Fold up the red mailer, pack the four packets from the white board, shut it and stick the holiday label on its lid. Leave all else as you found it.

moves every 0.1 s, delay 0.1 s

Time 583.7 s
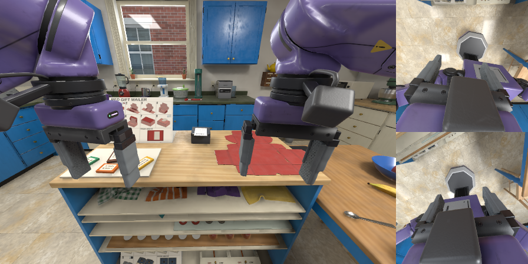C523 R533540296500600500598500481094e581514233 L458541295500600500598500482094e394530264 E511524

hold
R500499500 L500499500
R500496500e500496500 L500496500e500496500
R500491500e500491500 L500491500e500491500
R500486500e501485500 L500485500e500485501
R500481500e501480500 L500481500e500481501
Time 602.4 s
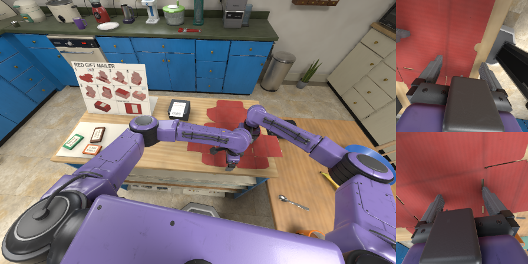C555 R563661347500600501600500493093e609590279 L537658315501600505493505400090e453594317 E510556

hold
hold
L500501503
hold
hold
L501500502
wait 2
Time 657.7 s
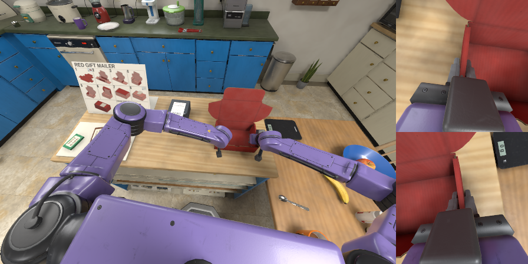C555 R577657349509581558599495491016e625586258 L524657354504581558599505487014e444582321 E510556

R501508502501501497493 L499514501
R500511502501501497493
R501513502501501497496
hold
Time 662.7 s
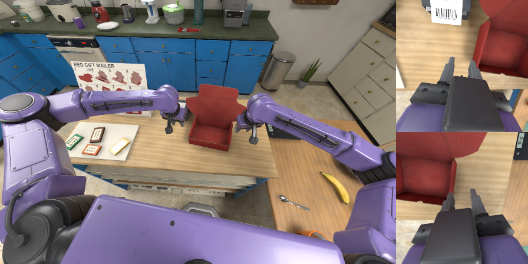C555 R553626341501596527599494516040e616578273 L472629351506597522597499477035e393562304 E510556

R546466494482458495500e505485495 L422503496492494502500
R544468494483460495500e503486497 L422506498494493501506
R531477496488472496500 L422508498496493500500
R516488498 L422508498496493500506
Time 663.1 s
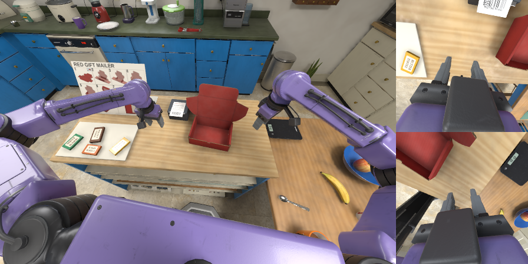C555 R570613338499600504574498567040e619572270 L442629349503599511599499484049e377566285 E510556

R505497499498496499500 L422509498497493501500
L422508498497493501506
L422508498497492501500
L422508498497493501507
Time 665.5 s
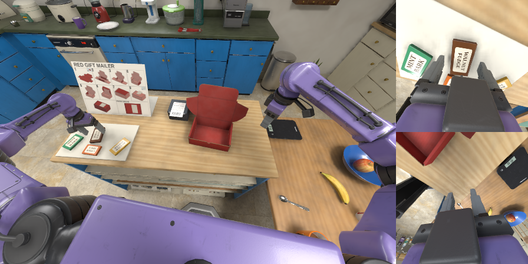C555 R573611338500600500570499572040e619572270 L355655354501600500599499512081e373572277 E510556

L500509500501500500493
hold
L500500500500500500493
hold
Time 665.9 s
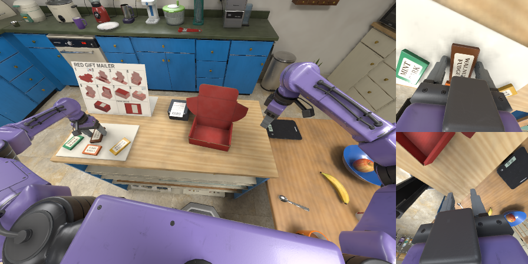C555 R573611338500600500570499572040e619572270 L355660354501600500599499511068e373572279 E510556

L500500500500500500493
hold
L500500499500500500493
hold
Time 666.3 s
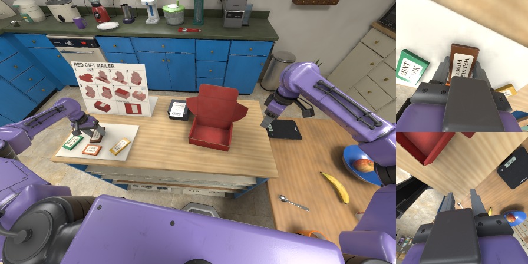C555 R573611338500600500570499572040e619572270 L355660355500600500599499512054e373572279 E510556

L502497500500500500493
L513483500500501500504
L526468500500502500500
L544464499500504500500
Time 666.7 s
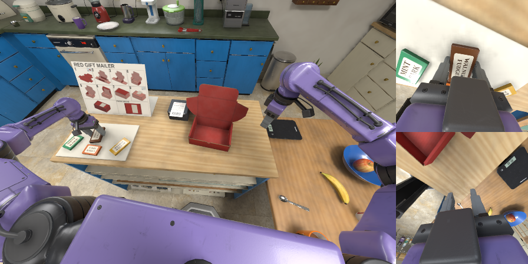C555 R573611338500600500570500572040e619572270 L357657354500600500599500511054e372571276 E510556

L557470498500505500500
L569481498500506500500
L576487499499506500500
L580490499499506499500e503498510
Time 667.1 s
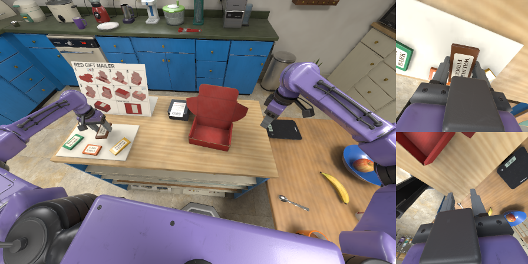C555 R573611338500600500570499572040e619572270 L374647354500600501600500506054e371571273 E510556

L580491499499507499500e506497516
L580491498500507499500e508496521
L580490498500507500500e511493526
L581490498500507500500
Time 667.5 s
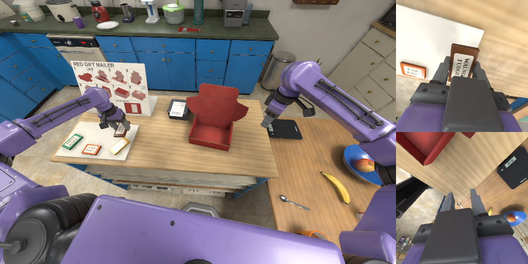C555 R573610338500600500570500572040e619571270 L401643354500600500600500498054e373569277 E510556

L581491498500507499500
L581491498500507499500
L580491498500507499500
L580491498500507500500e535488541
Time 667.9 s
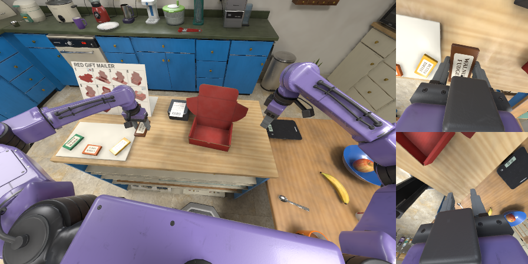C555 R573611338500600500570499572040e619572270 L433641353500600501599500489054e382565292 E510556

L580491498500507499500e540491541
L580491498500506499500e544491539
L580492498500505499500e550492538
L580495498500504499500e555491535
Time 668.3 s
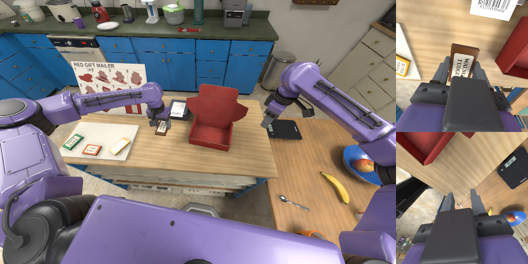C555 R573611338500600500570499572040e619572270 L458638353500600500598500482054e393562303 E510556

L580497498500504500500e560495532
L580499497e562497527
L580501497e567501523
L580502496e568503517
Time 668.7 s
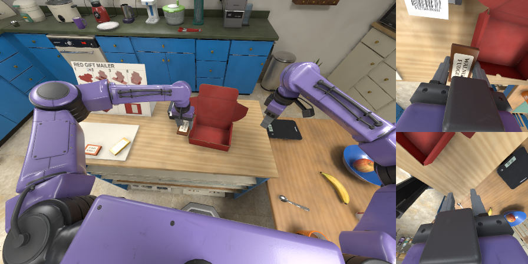C555 R573611338500600500570499572040e619572270 L489637352499600500597501477054e420560317 E510556

L580503496501500499500e571507512
L580503496e571508505
L576503497e570509499
L553503497e549509497
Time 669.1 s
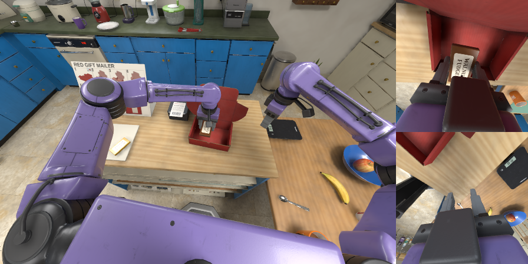C555 R573611338500600500570499572040e619572270 L514638351499600500597501477054e439562320 E510556

L527501499e524504497
Le504500499
hold
hold
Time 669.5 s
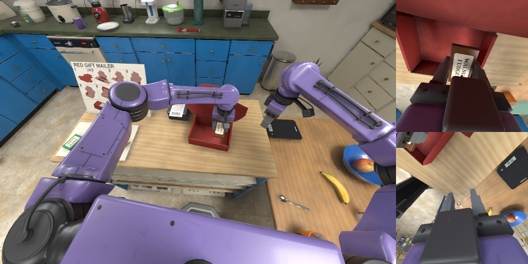C555 R572611338500600500570500572040e619572270 L527638350500600500597500477054e451563320 E510556

hold
hold
L501499499
hold
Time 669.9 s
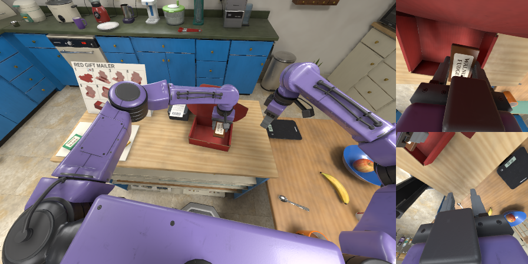C555 R573611338500600500570499572040e619572270 L527639350500600500597500477054e451564320 E510556

hold
hold
hold
hold
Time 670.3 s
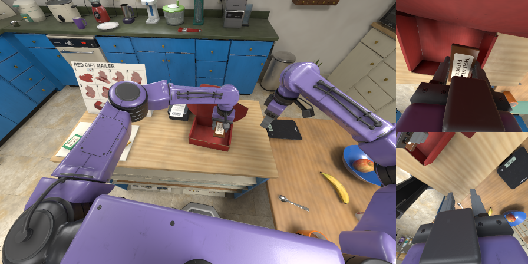C555 R573611338500600500570499572040e619572270 L528638350500600500597500477054e452563320 E510556

L500518500500500500490
L499536500e504522501
L499550500
L499548501
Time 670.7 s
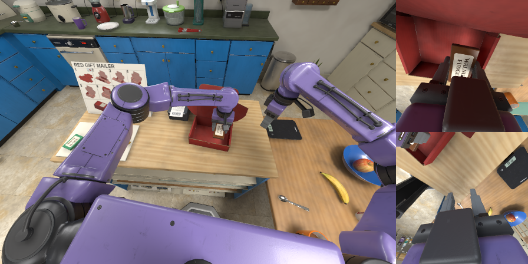C555 R573611338500600500570499572040e619572270 L528644350500600500597500477054e452566320 E510556

L499539500
L499529499500500499514
L500516499500500499512
hold
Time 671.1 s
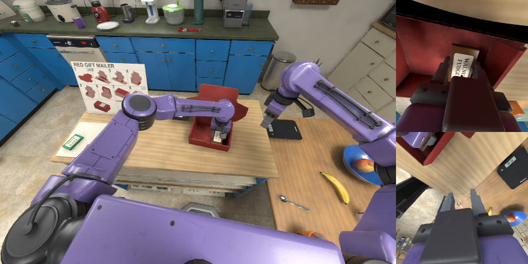C555 R573611338500600500570500572040e619572270 L527658350500600500597500477067e455574319 E510556

hold
L499496501
L496475501e492488503
L492453500e484475504
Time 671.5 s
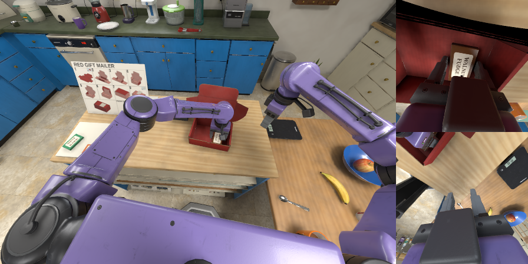C555 R573611338500600500570499572040e619572270 L527660350501600500597499477066e455575319 E510556

L481443499e471466504
L467449499e461468503
L449464499e448475501
L436476500e438481497
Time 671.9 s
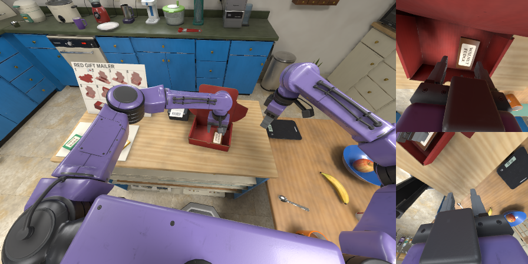C555 R573612338500600500570500572040e619572270 L521644350501600501597499477066e446565321 E510556

L426486499e432487492
L422489499e430492486
L420491497500502501500e429494479
L420492496500505501500e433497474
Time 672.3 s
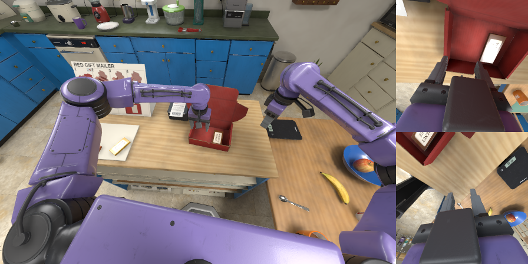C555 R573611338500600500570500572040e619572270 L498637350501600501597499477066e422560318 E510556

L420495494499510501500e434503468
L421497493499515501500e437509463
L421500490499520501500
L421502488500524501504
